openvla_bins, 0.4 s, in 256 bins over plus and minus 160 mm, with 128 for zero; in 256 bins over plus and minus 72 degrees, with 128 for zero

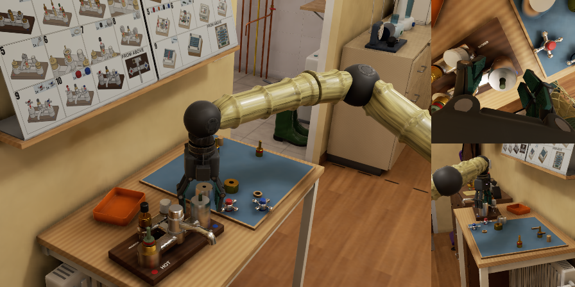R -38 149 1208, -3 89 46, 99 -2 12, 76. Base. Camera 781, 3 -89 -46

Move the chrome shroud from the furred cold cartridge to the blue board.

128 128 128 128 128 128 83 128 128 128
